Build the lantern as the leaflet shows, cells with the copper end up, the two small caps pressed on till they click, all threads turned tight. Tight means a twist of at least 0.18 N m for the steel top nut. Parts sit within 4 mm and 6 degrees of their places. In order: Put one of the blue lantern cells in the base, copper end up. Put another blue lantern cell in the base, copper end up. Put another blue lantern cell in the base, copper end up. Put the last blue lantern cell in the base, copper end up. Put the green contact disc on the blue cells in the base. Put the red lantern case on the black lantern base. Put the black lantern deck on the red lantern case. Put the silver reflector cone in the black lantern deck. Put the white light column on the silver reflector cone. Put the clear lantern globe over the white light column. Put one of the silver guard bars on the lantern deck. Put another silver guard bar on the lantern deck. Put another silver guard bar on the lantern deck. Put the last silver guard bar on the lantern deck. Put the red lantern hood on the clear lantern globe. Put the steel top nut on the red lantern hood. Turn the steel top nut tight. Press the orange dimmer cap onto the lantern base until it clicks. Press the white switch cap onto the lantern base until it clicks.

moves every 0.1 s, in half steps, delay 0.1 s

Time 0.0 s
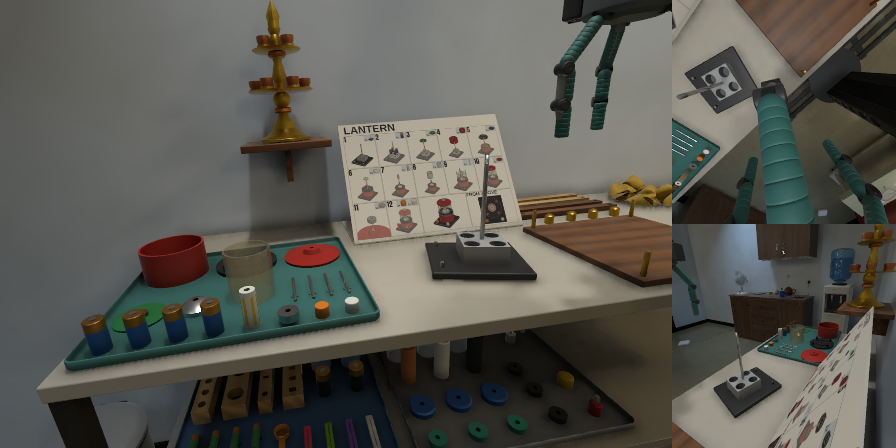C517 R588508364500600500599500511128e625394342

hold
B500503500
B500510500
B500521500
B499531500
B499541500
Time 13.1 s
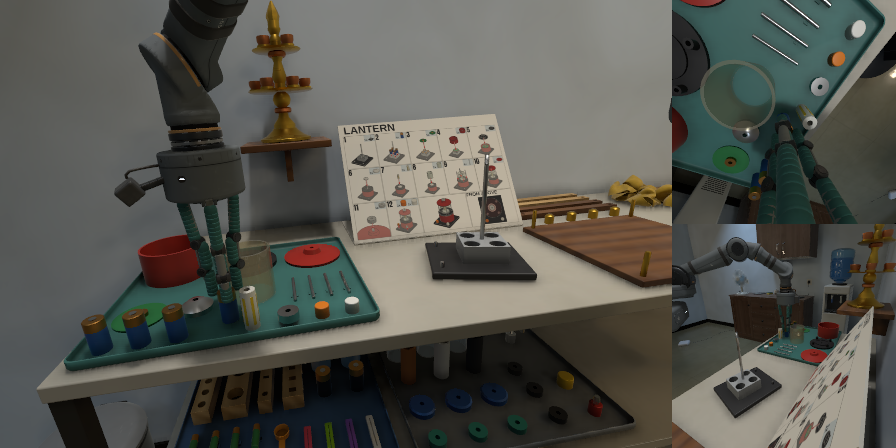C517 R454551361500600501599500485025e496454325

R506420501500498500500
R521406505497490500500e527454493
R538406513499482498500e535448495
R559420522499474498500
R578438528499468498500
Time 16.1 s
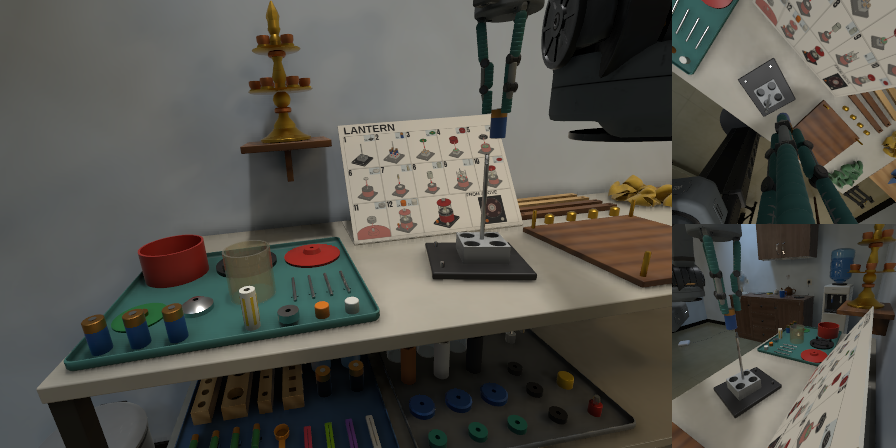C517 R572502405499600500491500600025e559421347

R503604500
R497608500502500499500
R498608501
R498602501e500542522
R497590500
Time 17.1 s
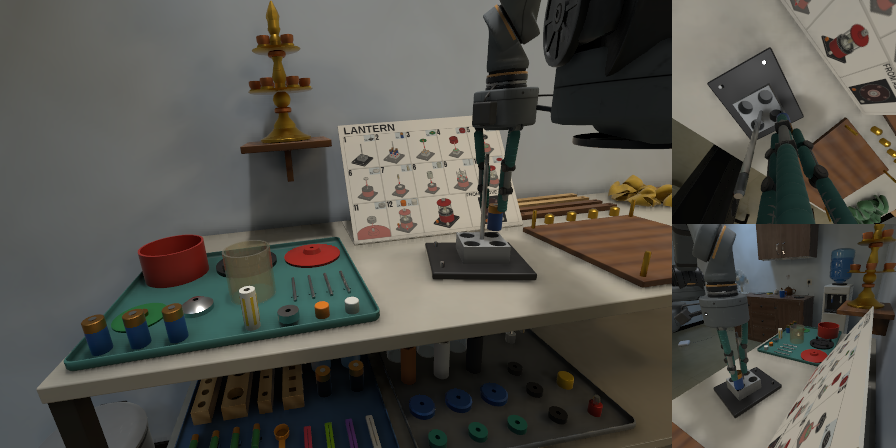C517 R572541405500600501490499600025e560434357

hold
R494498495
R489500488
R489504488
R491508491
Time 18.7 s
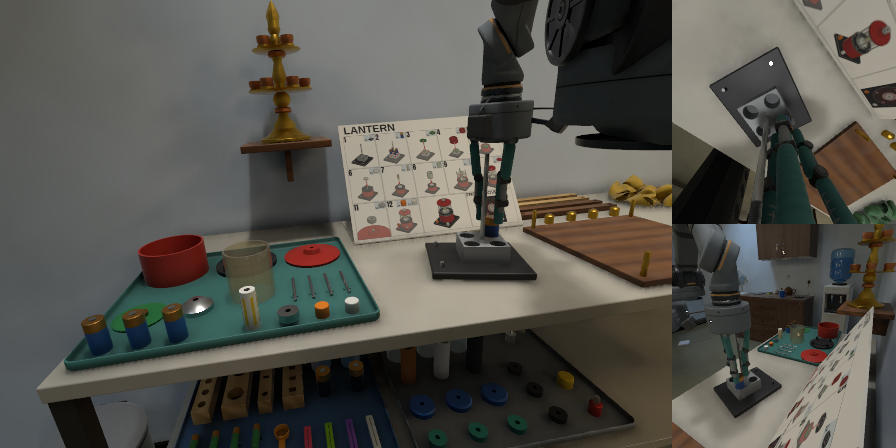C517 R570547403500600500491500600025e559436358

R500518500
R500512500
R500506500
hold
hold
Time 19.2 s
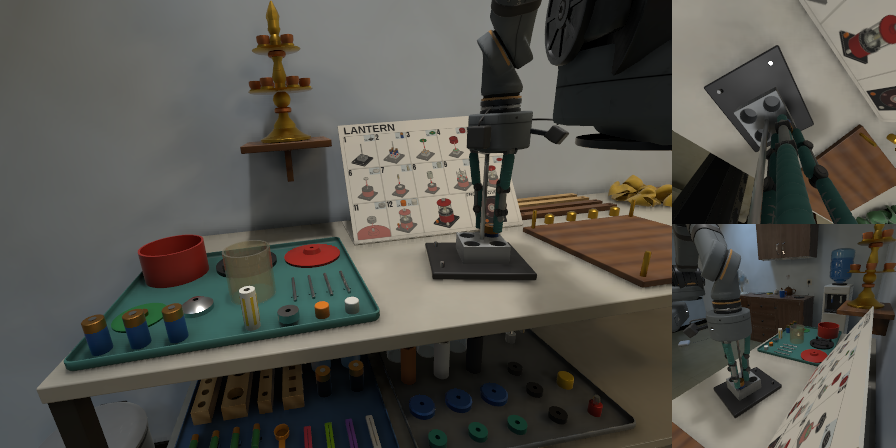C517 R570550403500600500490500600025e559438359

hold
R500500500500500500510
R500500500500500500505
hold
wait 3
R500486500
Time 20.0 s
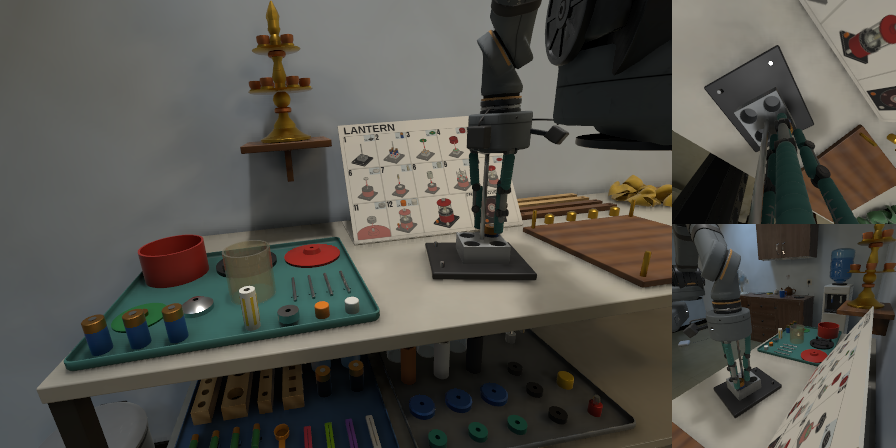C517 R570550403500600500490500600030e559438359

R500468500
R500440500
R499418498
R500400500
R500392500
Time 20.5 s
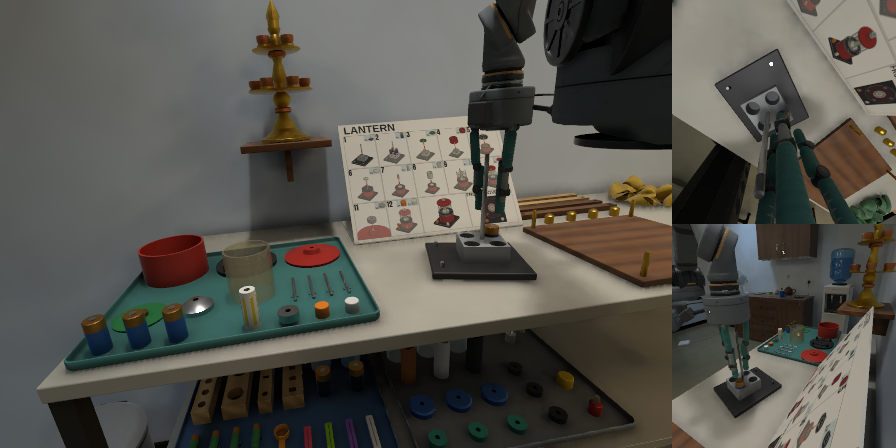C517 R569535403500600500491500600030e558429352

R493392497
R481402491498500501506
R460426484
R440454476
R418488470500502500500
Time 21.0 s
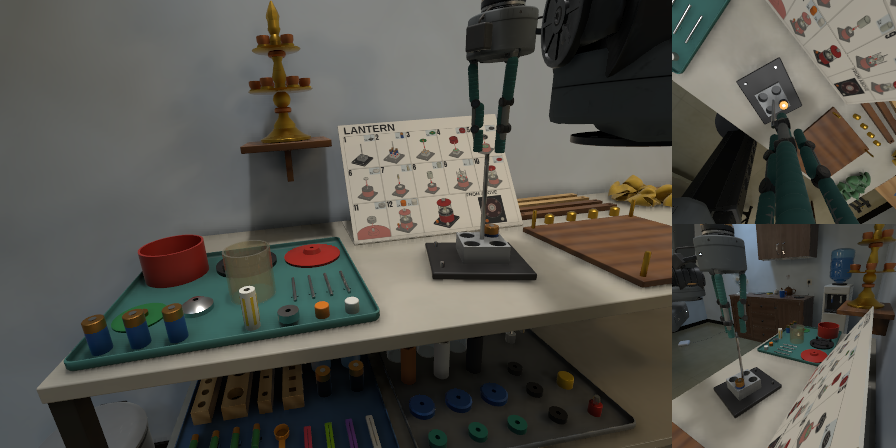C517 R564510401500600501491499600036e553420342

R404514464
R399528461498502501500
R398532462498502501500
R399532463
R398530462500502500500
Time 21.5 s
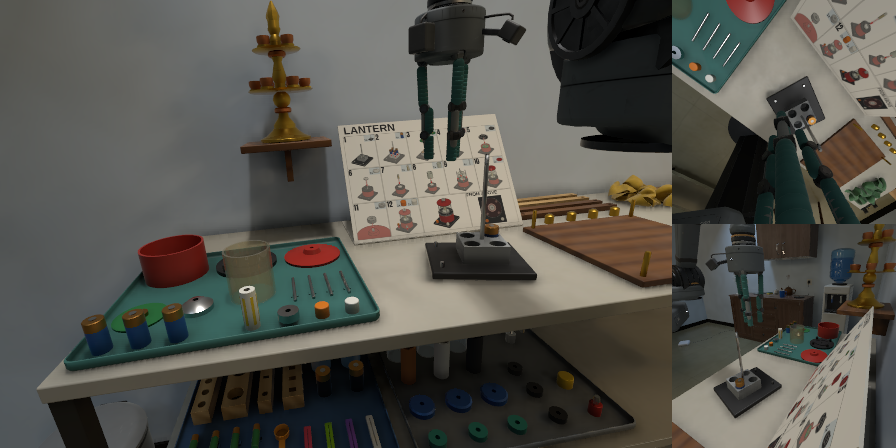C517 R535516390500600500493500600036e541421335

R399530461e452516477
R399532461
R400532462501502502500
R400532462
R399532463500502500500
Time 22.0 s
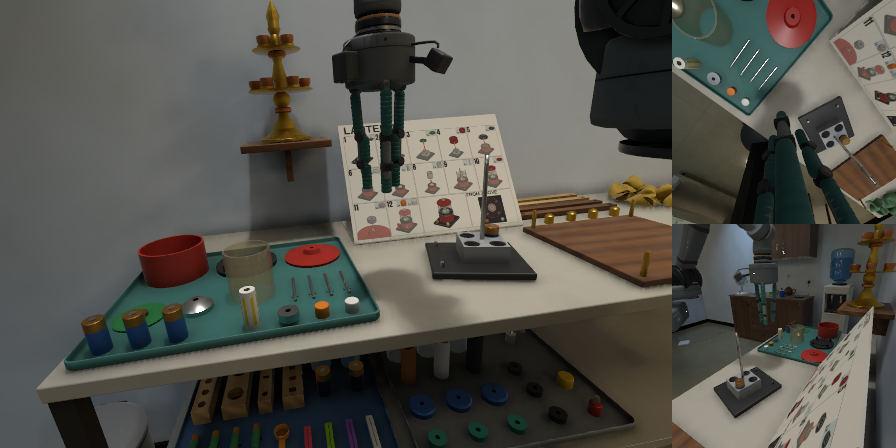C517 R510524380501600500494500600036e528425330

R398530462
R398530462500502503500
R400530462
R400532462501502502500
R399532463501502502500
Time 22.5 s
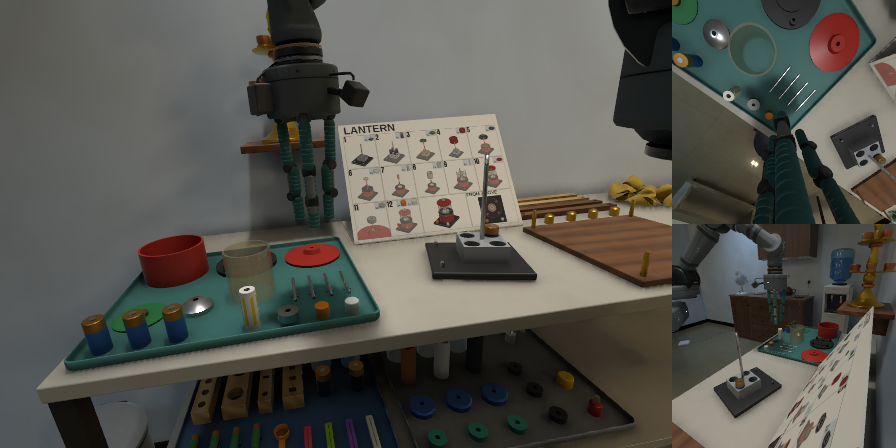C517 R483533370501600500496500600036e513433328

R397532464
R399530463
R399530463500502503500
R400530465e442558490
R407530468500502503500
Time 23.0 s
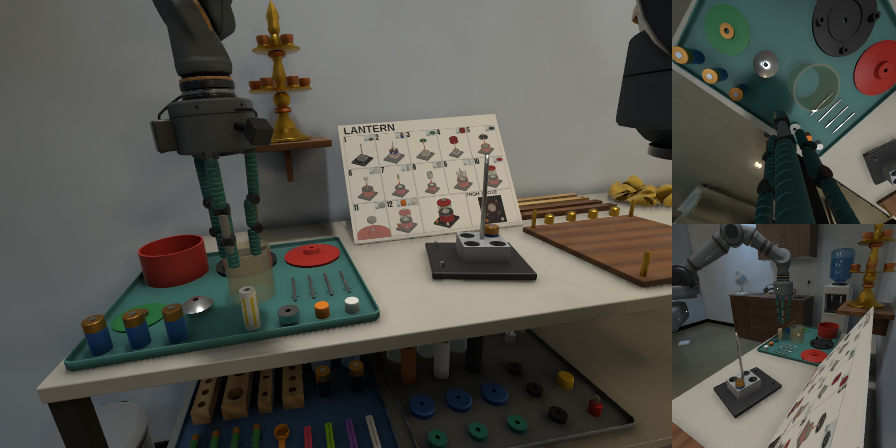C517 R455541359501600500498500600036e496446325

R415526469
R437518480
R462512490
R483504497
hold
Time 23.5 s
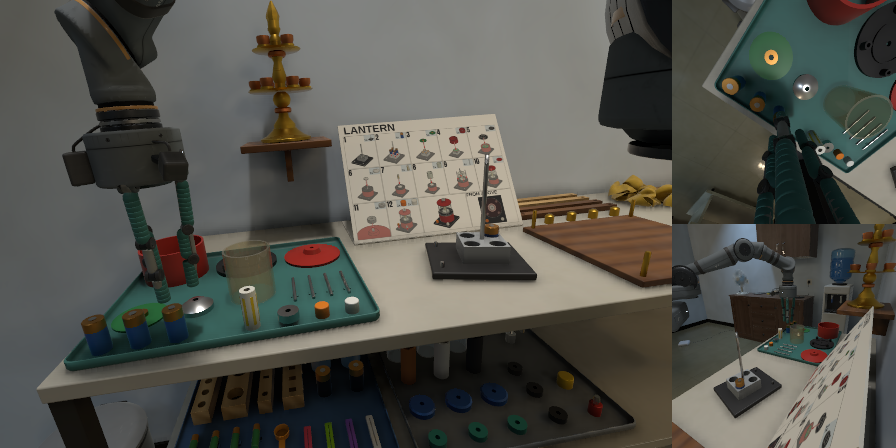C517 R438547353501600500499500600036e487456324

R500500503501500502500
hold
hold
R500508500
R499516498
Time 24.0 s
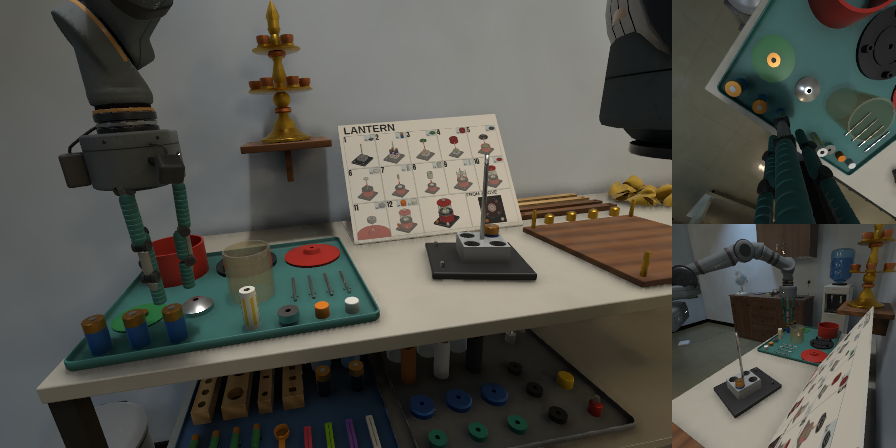C517 R438547353500600500499500600036e487456324

R499524498
R497528500
R500526500
R498520501
R500510500
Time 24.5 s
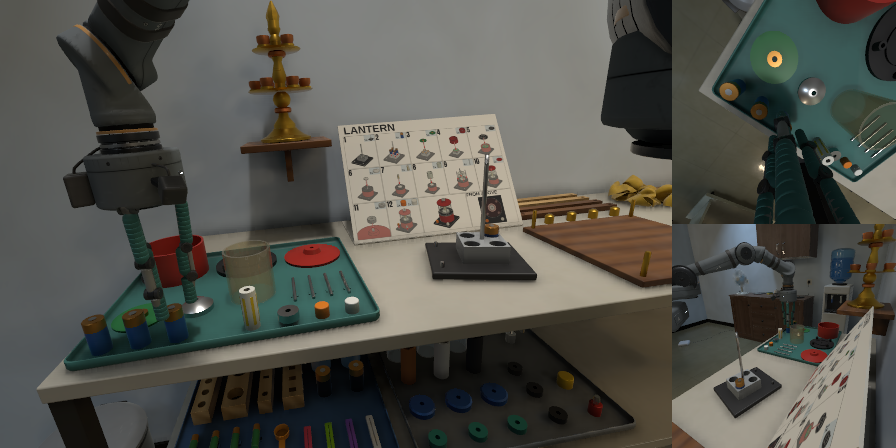C517 R438554353500600500499500600036e486460325

hold
R500500500
hold
R500500500500500500481
hold
hold
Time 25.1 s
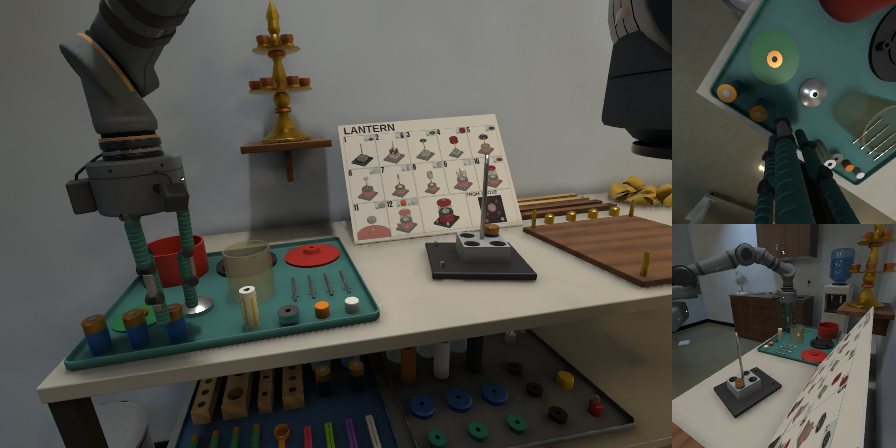C517 R438554353500600500499500600028e486460325

hold
hold
hold
hold
hold
R500488500
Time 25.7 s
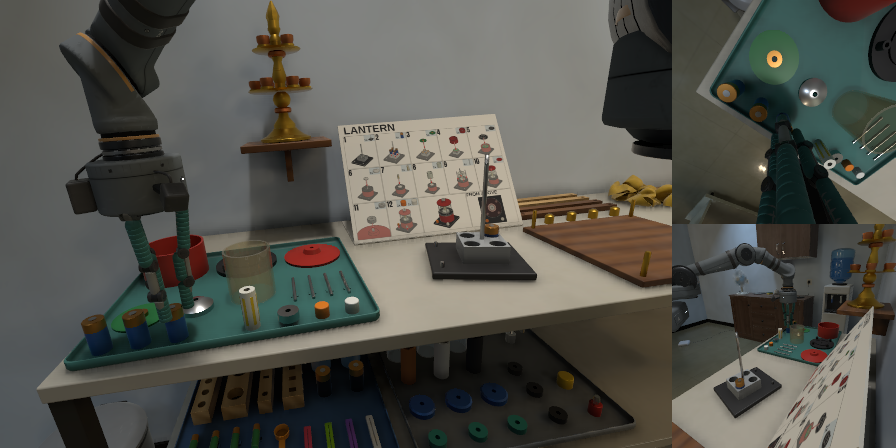C517 R438554353500600500499500600025e486460325

R503470500500502500500
R515446504500506500500
R531428510500510500500
R557426516500518500500
R579438523499526498500
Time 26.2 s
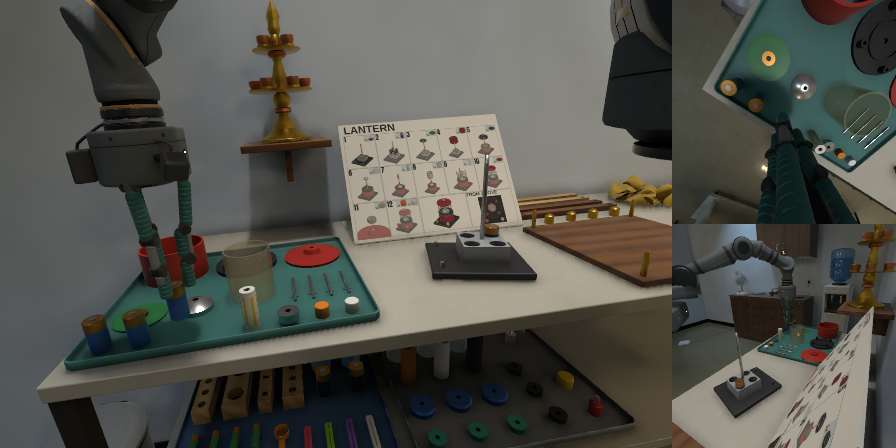C517 R442542354499600501504499600025e492448323

R594454527499530498500
R603466528498534497500e561454496
R605472529498534497500
R605472529500534497500
R605472532500534497500
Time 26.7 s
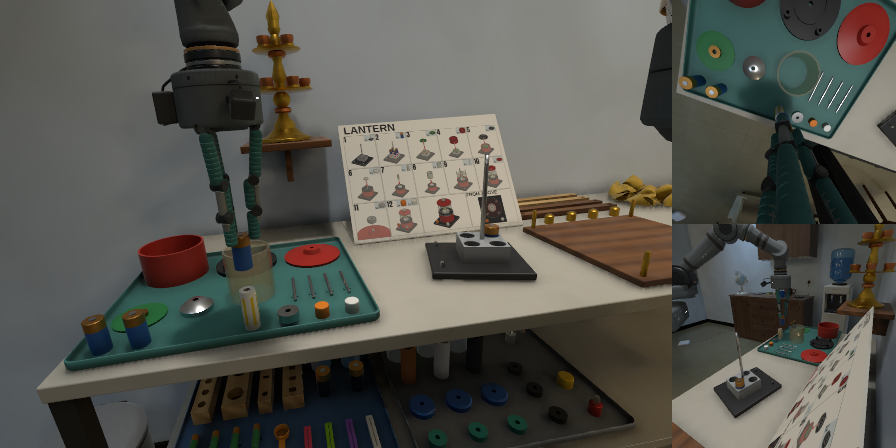C517 R468531362499600500533500594025e510434322

R605472532498536497500
R603472533498536497500
R603474533499534498500
R605472532499534498500
R605472532499536498500
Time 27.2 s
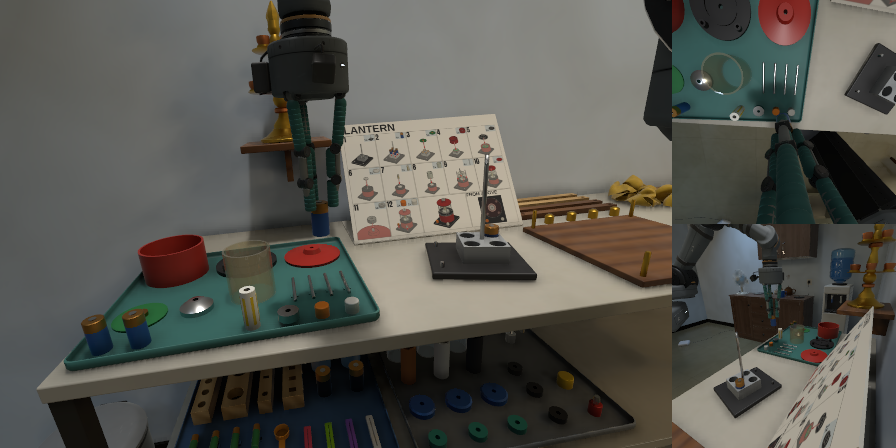C517 R496523370499600500561500579025e525425322

R604472530499534498500
R605472532499534498500
R603472533499534498500
R602472531499534498500
R603472533500534497500
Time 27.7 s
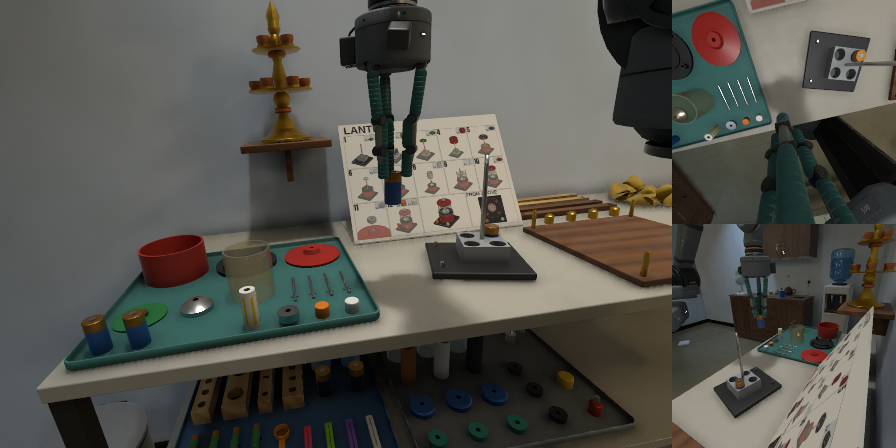C517 R524515379499600500583501556025e538420324

R604472530500534497500
R602472531499534498500
R602474531499534498500e536506524
R602484531500534500500
R595500528500532500500
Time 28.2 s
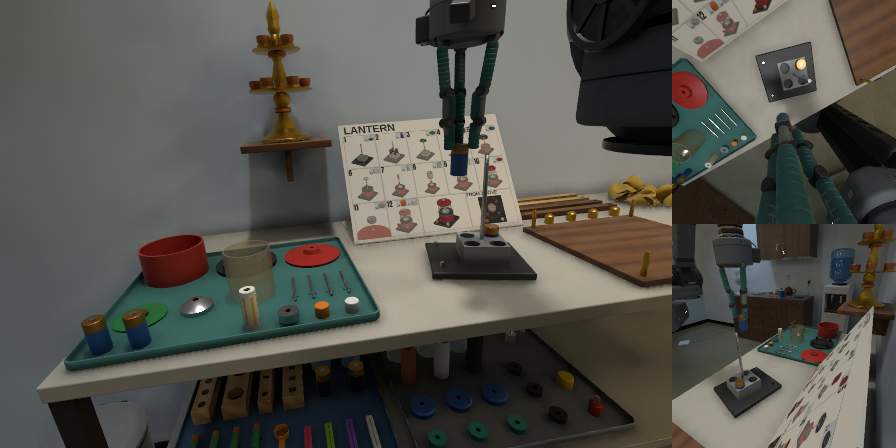C517 R555508388499600500597501523025e549420330

R578530524499526498500
R554558518500518497500
R527584511502510499500
R509600503
R501602502
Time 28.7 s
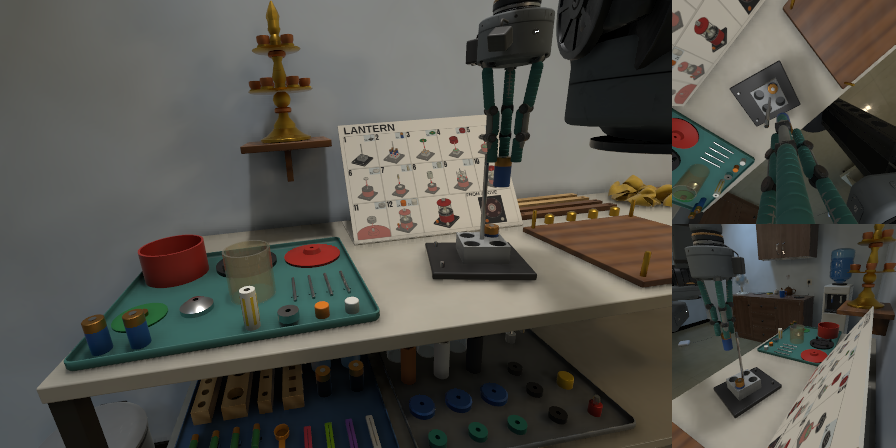C517 R568522392499600499600501508025e556426340

R498592501
R497566500
R496540498
R497518500
hold
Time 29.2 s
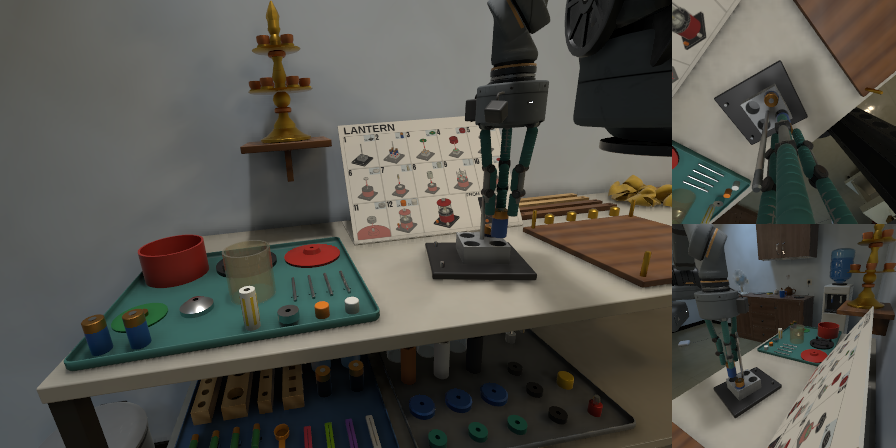C517 R568541392500600500600500508025e557432345

hold
hold
R500504500
R500510500
R500512500
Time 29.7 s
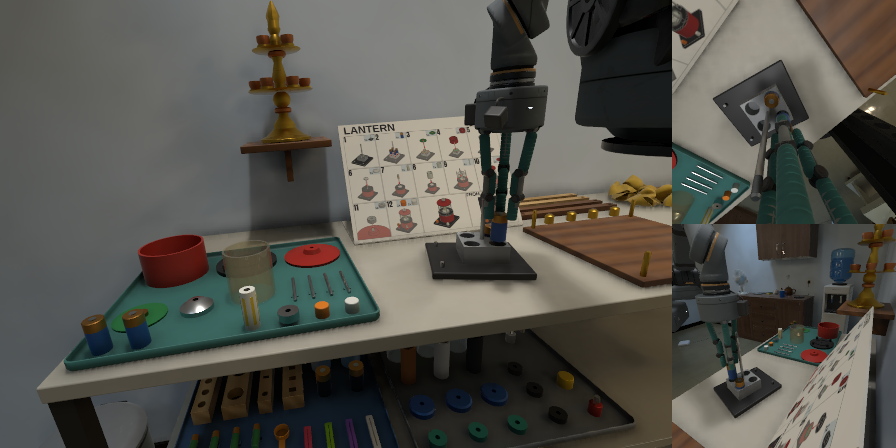C517 R568542392500600500600500509025e557432345

R500512500
R500510500
R500508500
hold
R500500500502500499500
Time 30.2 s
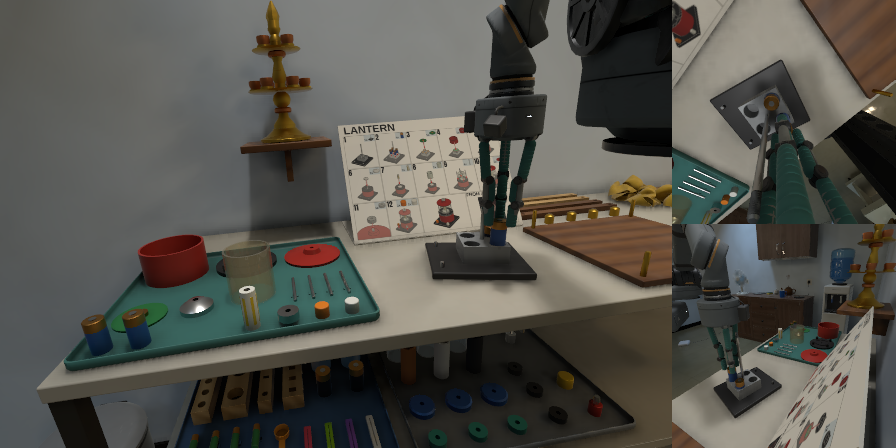C517 R568544392500600500600500509025e557434346

hold
hold
R500508500
R500516500
R500522500
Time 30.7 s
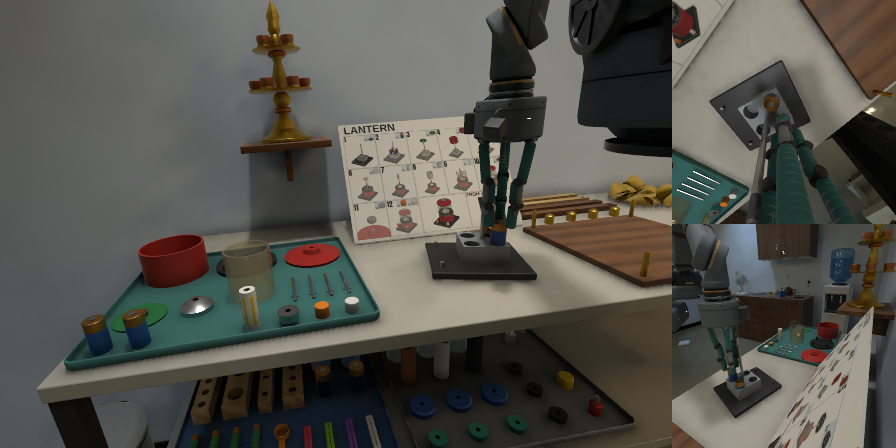C517 R568546392500600500600500509025e557434347

R500522500
R499518498
R500512500
hold
R500502500
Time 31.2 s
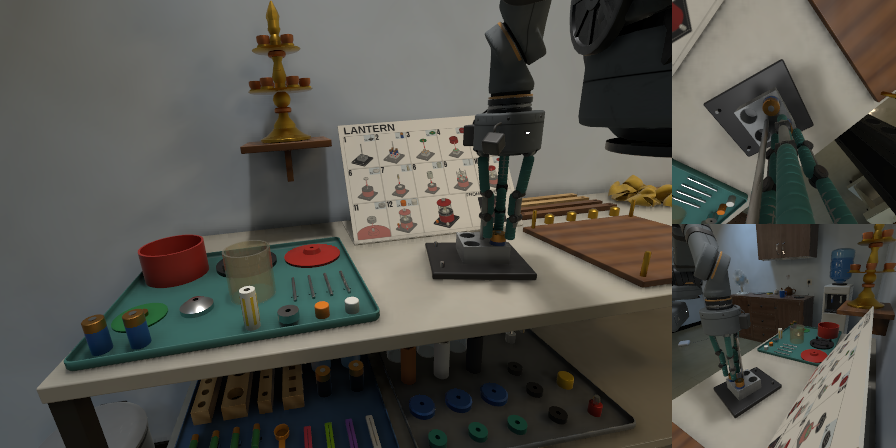C517 R568550392500600501600500509025e557436348

hold
hold
R500500500500500500510
R500500500500500500505
hold
hold
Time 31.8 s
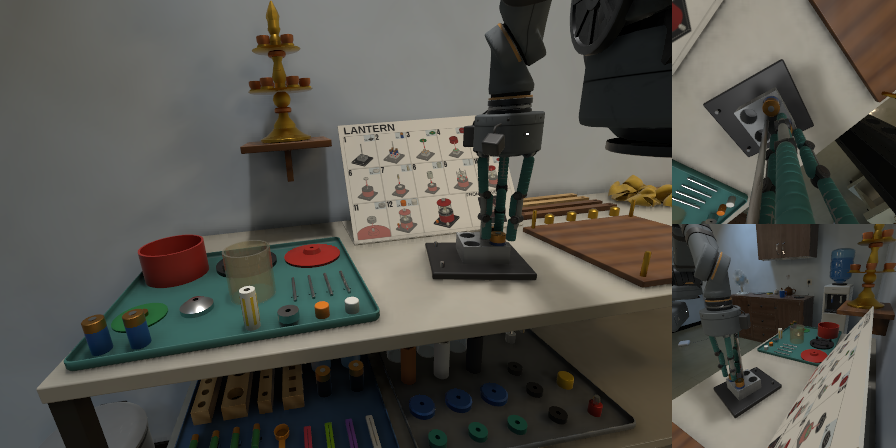C517 R568550392500600501600500509030e557437348

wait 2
R500488500
R500470500
R499444498
R500422500
R500404500
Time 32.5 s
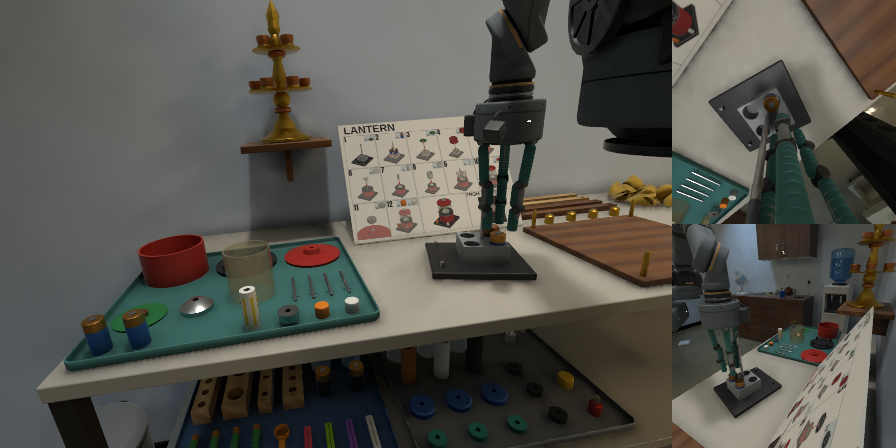C517 R568541392500600501600500509030e556431344

R499396498
R493394497
R487400495497500500512
R468422488
R445448485498500501500
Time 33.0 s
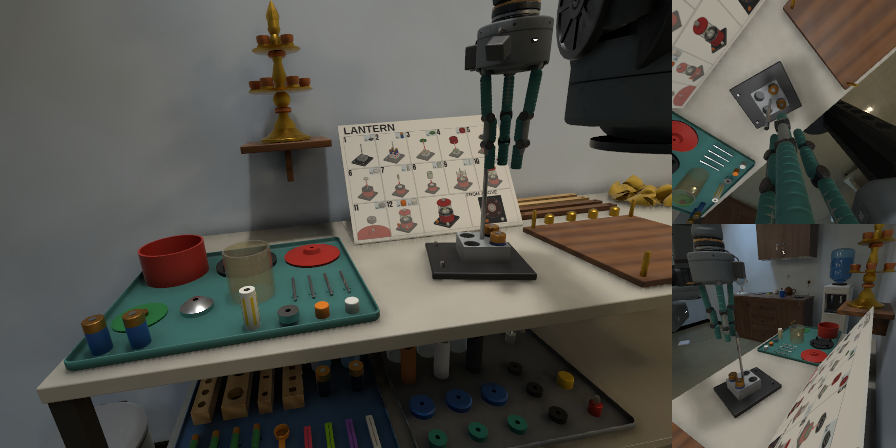C517 R566514391501600501600499508031e553421334

R422480476500498503500
R407504472501498502500
R401520469501498502500e460508464
R398526469501498502500
R399530468501498502500
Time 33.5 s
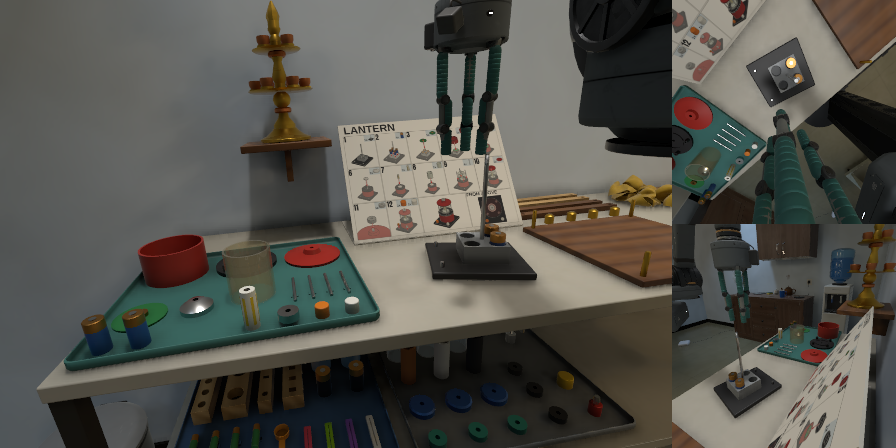C517 R540513383499600502599501510042e543421326

R401530469501498502500
R401530469502498503500
R399528468502498503500
R399528468502498503500
R401528469
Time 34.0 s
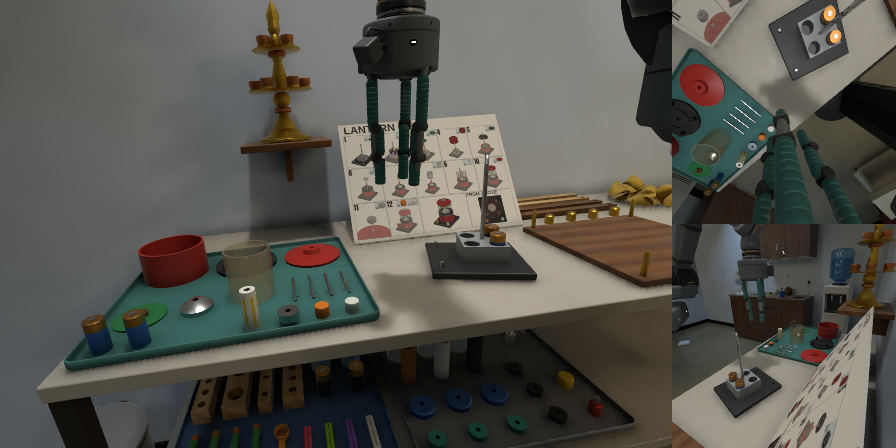C517 R513521375498600503599502512042e532423321

R401530469502498503500
R401528469
R399528471502496503500
R399528471
R401528469502498503500
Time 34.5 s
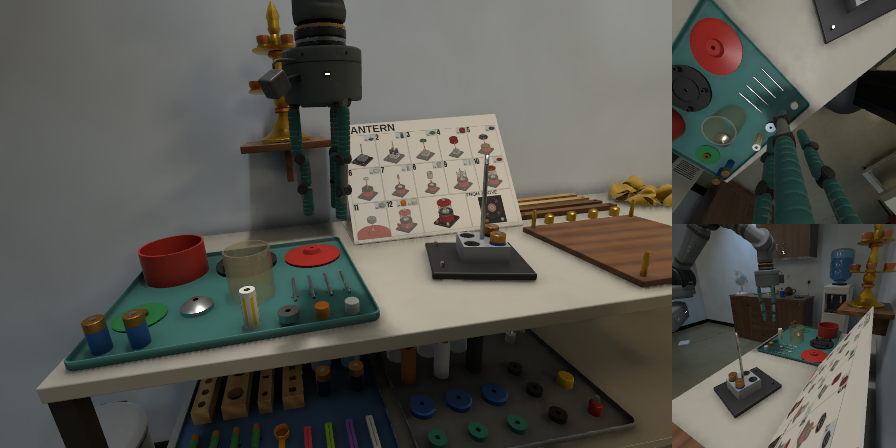C517 R488529367497600504599502514042e519429319

R399528468
R399528471502498503500
R400528472502498503500
R400528472503498505500
R399528471503498505500
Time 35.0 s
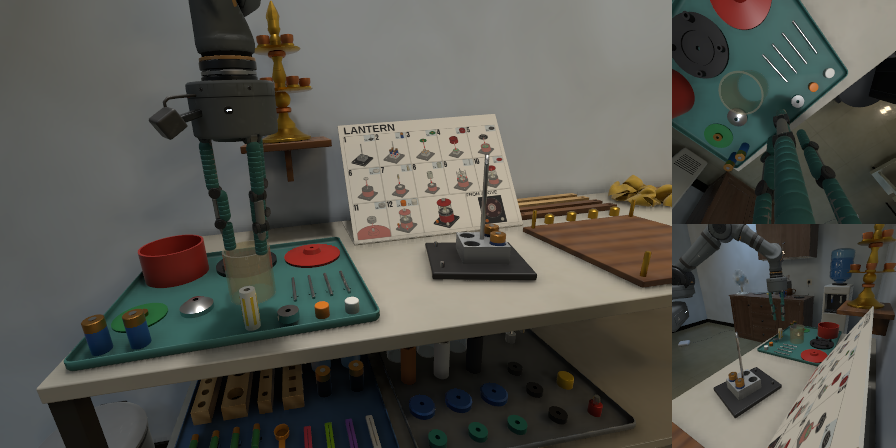C517 R461536359496600506599503515042e503439318

R399528471e443554491
R400528472502498503500e441562492
R406528473502496503500
R418524477
R439516486
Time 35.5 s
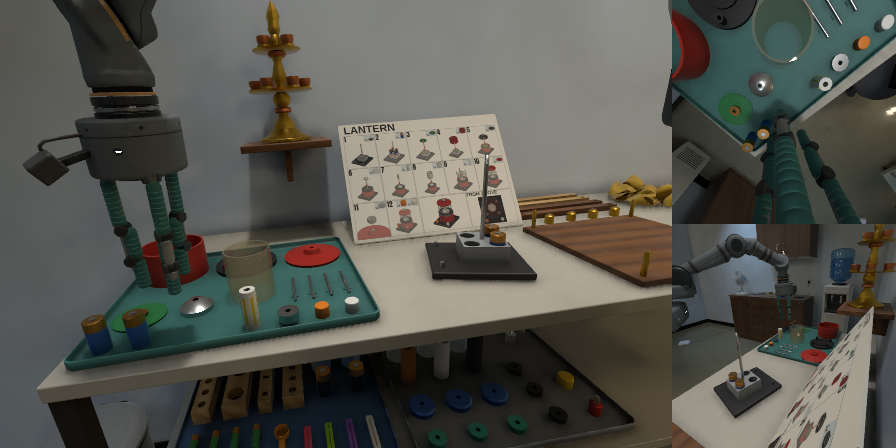C517 R435544350495600507598503517042e487455316

R462510495501500504500
R483504500
hold
hold
hold
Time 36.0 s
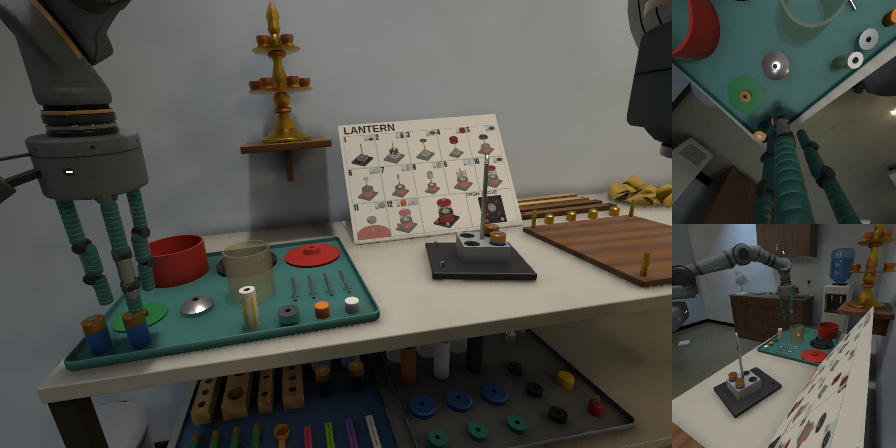C517 R428546348494599508598505517042e484459317

R497510500
R497520500
R499528498
R500530500
R500528500
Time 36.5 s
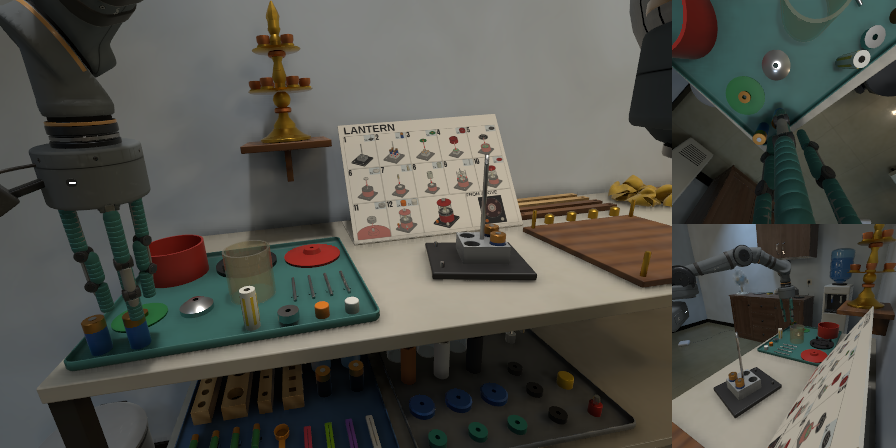C517 R428551348494599508598505517042e483461317

R498522501
R500512500
hold
R500500500
hold
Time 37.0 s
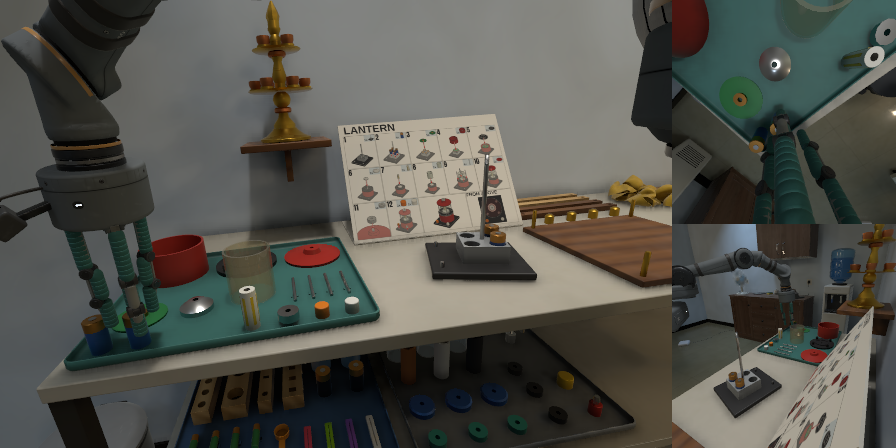C517 R428555348493599508598505517042e483463317

R500500500500500500482
hold
hold
hold
hold
hold
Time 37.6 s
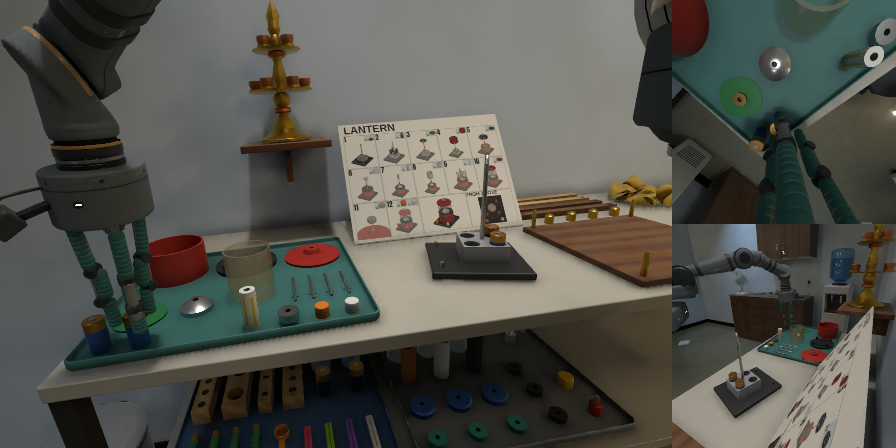C517 R428555348493599508598505517031e483463317

R500500500500500500492
hold
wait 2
R500488500
R500470500
R501442502
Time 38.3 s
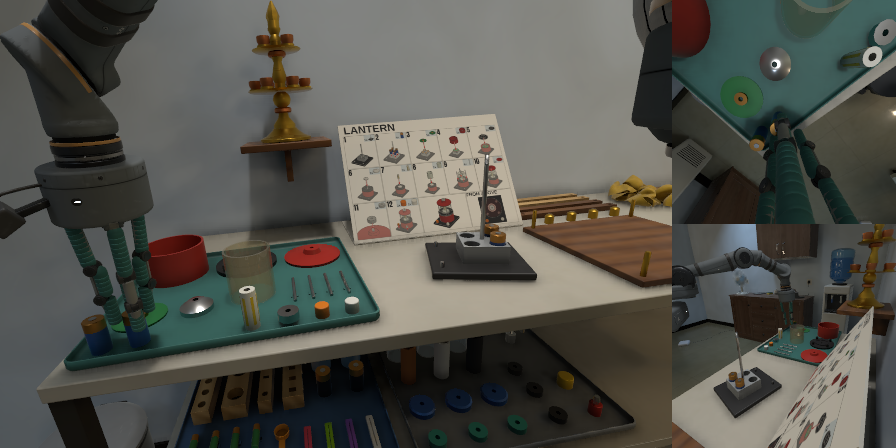C517 R428552348493599508598505517030e484461317

R503420500
R506406501500502500500
R512404504500508500500
R528418512499518498500
R543440519497526500500
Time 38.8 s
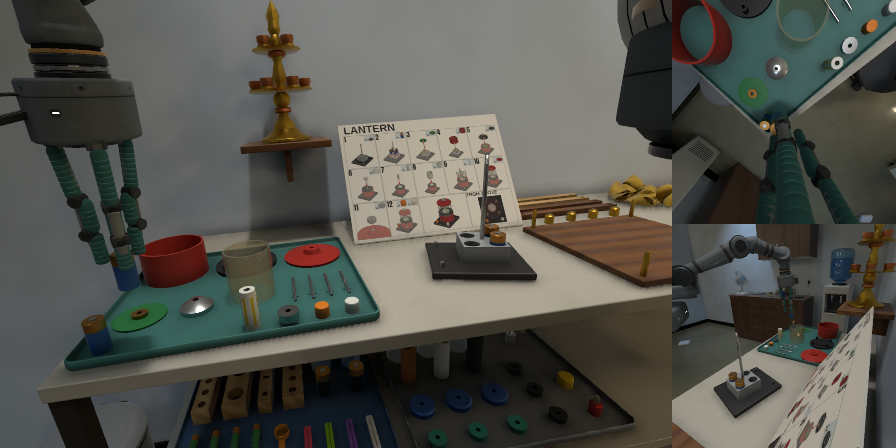C517 R430528349493599508599506511030e488449317

R554470525494532499500
R560492526494536499500
R560504526497538500500
R560506526497538500500
R560506526497536500500e529490504
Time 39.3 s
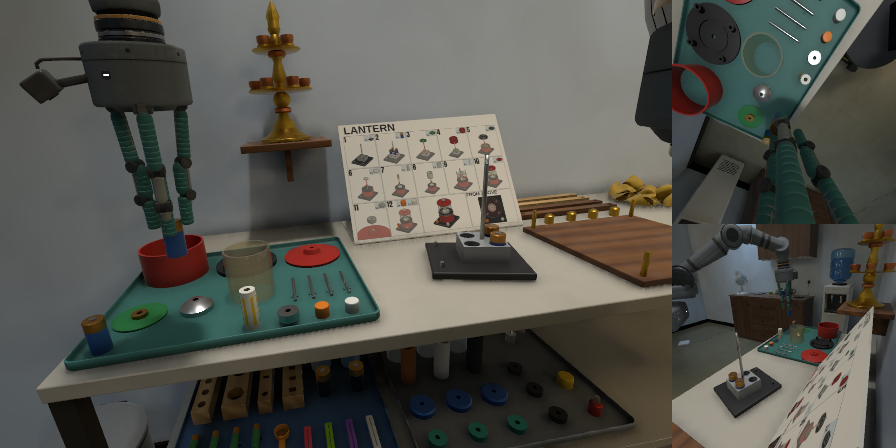C517 R446525356495600507597507478030e498441318

R561506528496536498500e527494508
R560506526496538498500e527494508
R560506526497538500500
R560508526499536498500
R561506528498536497500
